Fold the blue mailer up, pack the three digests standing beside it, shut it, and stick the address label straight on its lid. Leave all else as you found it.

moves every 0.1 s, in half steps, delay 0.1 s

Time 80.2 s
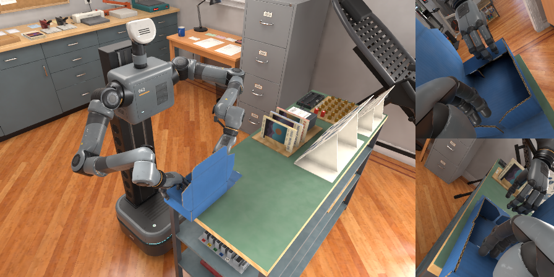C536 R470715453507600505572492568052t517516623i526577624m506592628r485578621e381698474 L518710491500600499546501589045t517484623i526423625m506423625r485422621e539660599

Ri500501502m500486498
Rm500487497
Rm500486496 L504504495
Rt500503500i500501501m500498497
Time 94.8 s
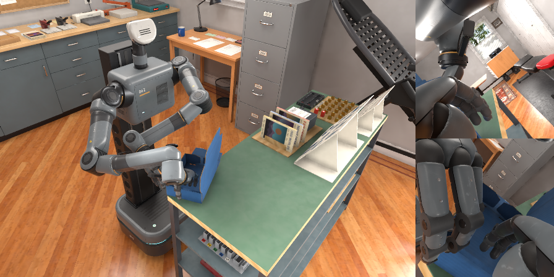C536 R480715459502600501533498594062t517507623i527586624m506586624r484588621e396687466 L457710465536587466438549561045t517484623i526422625m506422624r486443618e498662546

R525460513e518466485 L540470589513520513500r499484503e603474558
R521468518497502501500e510472489 L545476591513524513500r499487502e603478571
R511480531497504501500e499490496 L549484586510528508500r499490501e600478586
R500488542500504500500 L557490581507530504500e596490604
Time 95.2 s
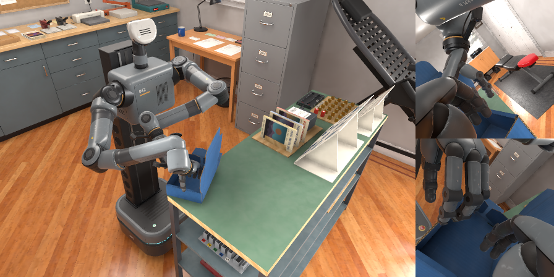C536 R485708464500600500534500594063t517507623i527586624m506586624r484587621e398682463 L466705484523592468447540575045t517484623i526422625m506422624r485426621e520656561

R497496547500506500500 L566498573506534502500e591488624
R497500546500506500500 L574504569504536501500e581478641
R498512537500506500500 L576506568504538501500e567470658
R500526525 L574504567502538501500e543466666
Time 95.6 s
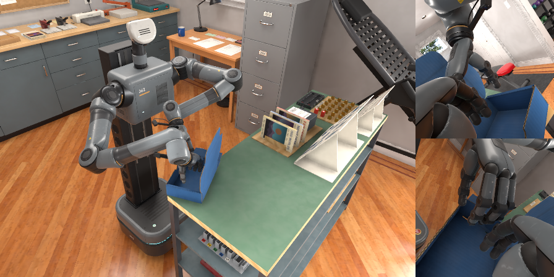C536 R484707472500600500538500593063t517507623i527586624m506586624r484587621e395683464 L478705497514593466465537586045t517484623i526422625m506422624r485423621e535654582

R499544515502502501500 L572504567502538501500e524462673
R498556506 L572504567502538501500e497442659
R498560499 L574506567502538501500e478436647
R497558501 L575506565502538501500e465456634
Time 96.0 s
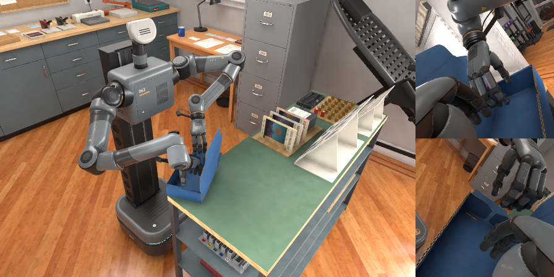C536 R484719475499600501539500592063t517507623i527586624m506586624r484587621e393688466 L496706514503593464494536593045t517484623i526422625m506422624r485423621e539641626

R500550500 L572506562499536502500e461480616
R500542500 L568508561497532503500
R500530500498500499500 L553510550495524503500
R500522500 L535512535493516502500
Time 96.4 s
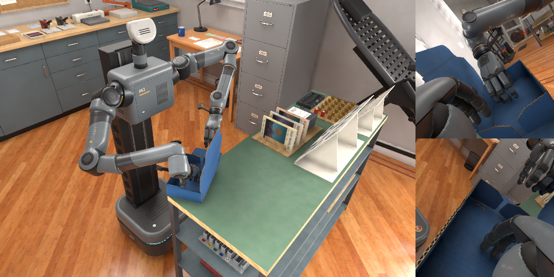C536 R484727475500600500539500592063t517507623i527586624m506586624r484587621e392691468 L509707526494592462516538591045t517484623i526422625m506422624r485423621e531640647

R498520499 L523512527493510502500
R499526497t499501501 L522512522491508503500
R499530497 L519512519491506503500
Rm500501501 L513516517488502504500
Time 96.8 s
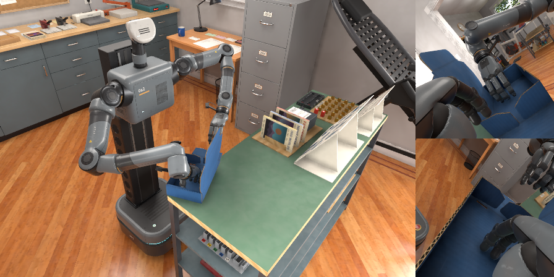C536 R484727475501600500539500592063t517507623i527586624m506586624r484587621e392691468 L512709532490590458521544587045t517484623i526422625m506422624r485423621e527647654

Ri500501501 L512518515484502505500
Rt499502500 L514518515484500505500
L514520520479500506500
Rt499502500m500502501 L514526526472500507500
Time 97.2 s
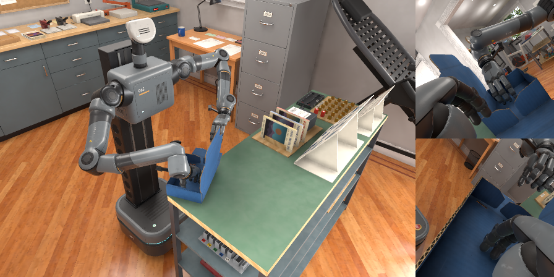C536 R484727475501600500539500592062t517507624i527585625m506586624r484587621e392691468 L514712536486582445521557580045t517484623i526422625m506422624r485422621e519661664

Rt499502500 L514532532468498508500
L516534535465498509500
L513532530470498509500
Rt499503500 L508520513
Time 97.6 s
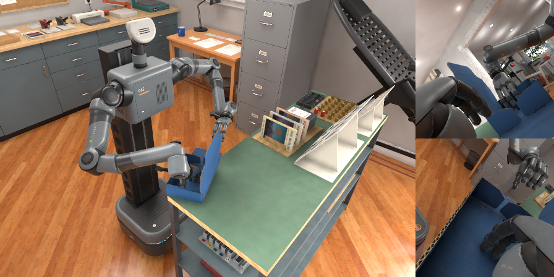C536 R484727475501600500539500592062t517507624i527585625m506586624r484587621e392691468 L516717543482567428517574565045t517484623i526422625m506422624r485422621e509674671

Ri500502500m500502501 L503508499
hold
hold
Rm500502501
hold
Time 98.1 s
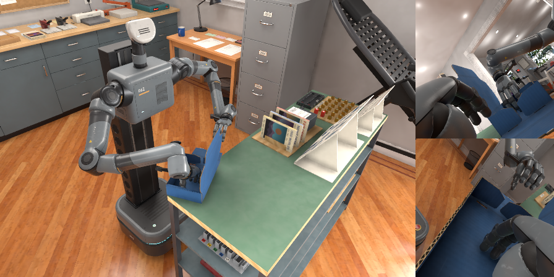C536 R484727475501600500539500592062t517507623i527586625m506586624r484587621e392691468 L516718544482564426516576562045t517484623i526422625m506422624r485422621e506678672

L503500497
Rt498504500
hold
hold
Rm500502501 L481522519491498503500e470516515
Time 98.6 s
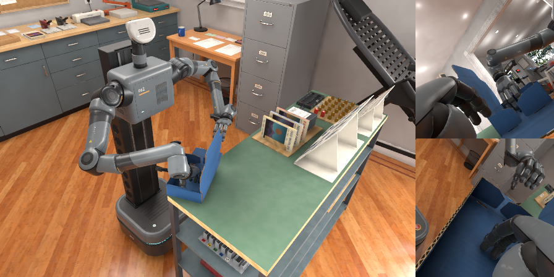C536 R484727475501600500539500592062t517507623i527586625m506586624r484587621e392691468 L516718544482565426516576562045t517484623i526422625m506422624r485422621e506678672

L456544542479496506500e437530529
Rm500502501 L445552549477496507500e425538528
Rt498504501 L450556542479496506500e431540517
L464562526482496504500e451542502
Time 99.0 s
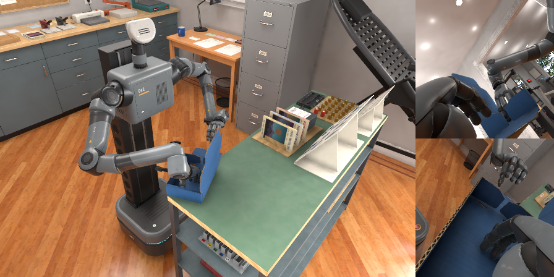C536 R484727475501600500539500592062t517507623i527586625m506586624r484587621e392691468 L505727554482551416511586550046t517484623i526422625m506422624r485422621e491685677

L475566511485498506500e470546488
L487568494490500505500
L494570481493502502500
Rt500502499i500499500m500500501 L495556471494502500500
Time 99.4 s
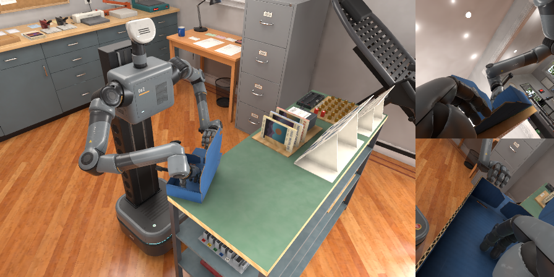C536 R484727475501600499539500592062t517508624i527586625m506586624r484587621e392691468 L501739555482543412509590542046t517484623i526422625m506422624r485422621e487693674

Rt500506500i500496500m500498500 L494540462496500501500
Rt500510500i500494500m500497500 L489522452499500502500
Rt500510500i500495500 L486504447
Rt500507500i500497500m500499500 L492478461
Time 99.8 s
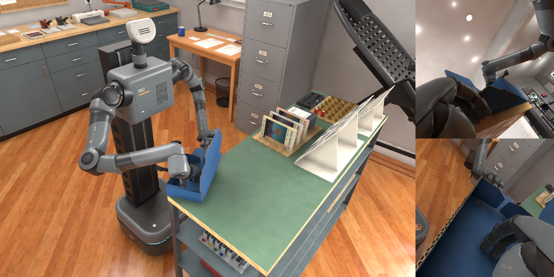C536 R484727475501600500539500592062t517507624i527585624m506585624r484587621e392691468 L498746545481540410508592539046t517484623i526422625m506422624r485422621e487704665

Rt500505500i500498500 L498456480
Rt500504500 L501444490
Rt500503500i500499500m500500501 L501442490
L498438482
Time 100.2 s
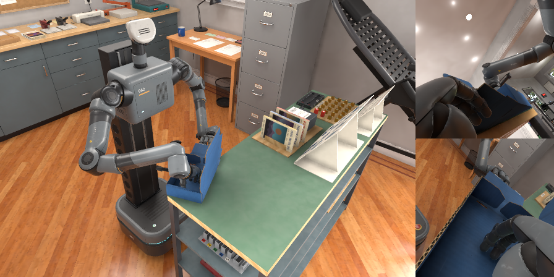C536 R484727476501600500539500592062t517506624i527585624m506585624r484587621e392691468 L498736543481540411508592539045t517484623i526422625m506423624r485422621e487702667

Rt500503500i500500501 L496432473
L491432463
L489434452502502501500
Rt500502500 L485440438504502499500
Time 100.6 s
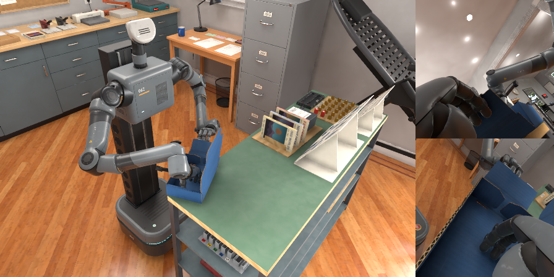C536 R484727475501600500539500592063t517506623i527585625m506585624r484587621e392691468 L496722537481541411508591540045t517484623i526422625m506424624r485422621e488699669

L483448427507502498500
Rm500501500 L482462422511502498500m500498500
L481476424518500498500i500499500m500499500
L483488437525500496500i500498500
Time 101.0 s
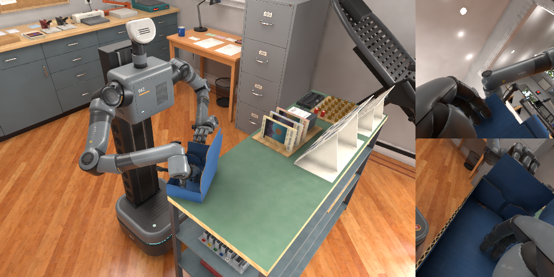C536 R484727475501600500539499592063t517506623i527585625m506585624r484587621e392691468 L491711520480549415511587548045t517484623i526424625m506422624r485422621e498705658

L489498456532500494500m500501500
L496504469535500491500i500497500
L496506473537500491500
L497508478539500492500
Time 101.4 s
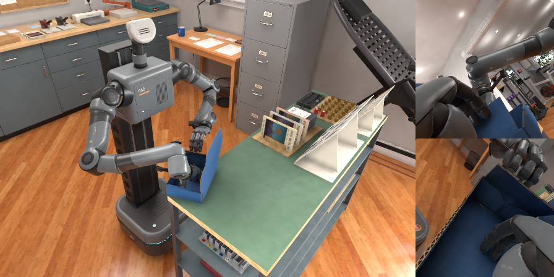C536 R484727475501600500539499592063t517506623i527585625m506585624r484587621e392691468 L489711514484569429515572567045t517484623i526424625m506423624r485422621e513698650

L498508482539502492500i500497500
L499508485539502492500i500497500
L499508485539500492500
L499510485539500492500i500499500
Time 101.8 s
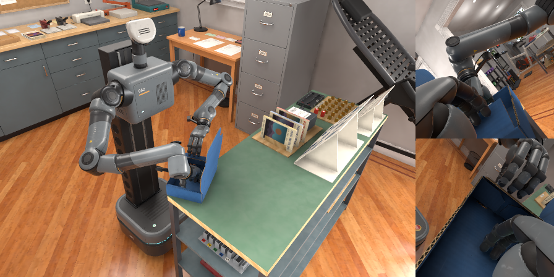C536 R484727475501600500539499592063t517506623i527585625m506585624r484587621e392691468 L488713512489587451519550585046t517484623i526421625m506423624r485422621e530682639

L501510485539500492500i500501500
L500512487539500492500i500502500
L500516487539502492500
L500520487539502490500m500500501
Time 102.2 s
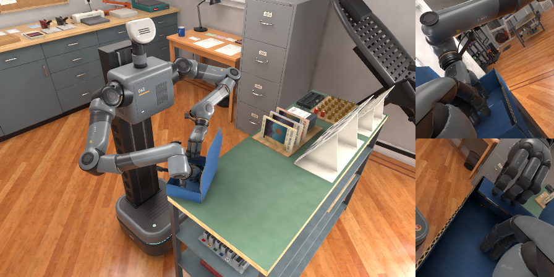C536 R484727475501600500539499592063t517506623i527585625m506585624r484587621e392691468 L488716511495597477522523595046t517484623i526422625m506423624r485422621e538669624

L499520489537500491500
L500514494523500495500
hold
L503506497
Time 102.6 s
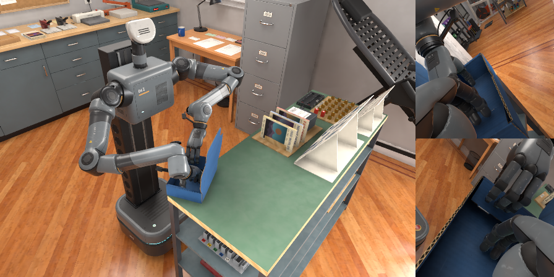C536 R484727475501600500539499592063t517506623i527585625m506586624r484587621e392691468 L488718511499600494522506597046t517484623i526422625m506422625r485422621e540665615

hold
L504508495502500501500t500497500i500503500r500503500
L509516492506502500500t500495500i500505500r500505500
L516524491511502499500r500505500
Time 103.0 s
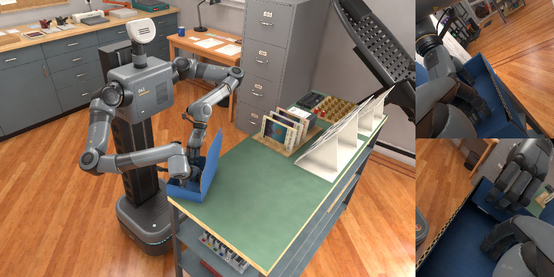C536 R484727475501600500539499592063t517506623i527585625m506585624r484587621e392691468 L488719511500600496523504597043t517482623i526425625m506422625r485425621e540665614

L520526492508504501500t500496500i500505500r500505500
L523524495504504501500t500496500i500499500r500501500
L525522496502504501500r500499500
L525518496t500496500
